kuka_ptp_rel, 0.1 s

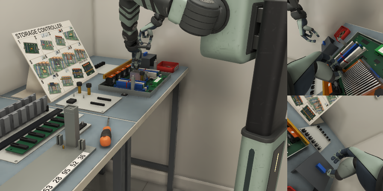R joints 118 14 1 68 -13 -16 -27, 673 -250 133, 1 0 -100, 94 35 1, 28, tips 12 19 104, 20 60 105, 5 59 105, -8 34 56. L joints 108 1 35 80 1 -6 -58, 556 -55 68, 4 -3 -100, -49 87 -5, 14, tips 13 -26 104, 18 -52 105, 4 -53 105, -10 -47 102. Torso joints 794. Base. Camera -435 1052 481, 61 -71 -36, -75 -66 2

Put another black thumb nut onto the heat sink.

R: PTP_REL {A1 0.08, A2 -0.03, A3 -0.01, A4 0.12, A5 0.02, A6 0.06, A7 0.00}
R: GRIP(28.0)
L: PTP_REL {A1 -0.15, A2 -0.04, A3 -0.21, A4 -0.59, A5 -0.59, A6 -1.10, A7 -0.82}
L: GRIP(0.0)
